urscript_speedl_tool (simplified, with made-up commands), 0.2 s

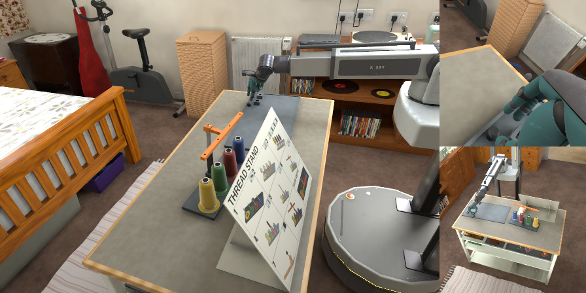R 104 639 1281, -21 98 -1, -2 0 100, 30, tips 15 25 122, 24 70 123, 6 70 122, -9 31 78, -18 32 70. Base. Camera 703, -5 59 81, 100 8 0

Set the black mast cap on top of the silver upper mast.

speedl(in_tool([0.007, -0.002, 0.090, 0.00, 0.00, 0.00]), a=5)
rq_move(174)
set_thumb([0.000, 0.000, 0.000])
set_index([0.000, 0.000, 0.000])
set_middle([0.000, 0.000, 0.000])
set_ring([0.000, 0.000, 0.000])
set_little([0.000, 0.000, 0.000])
set_base([0.000, 0.000, 0.00])
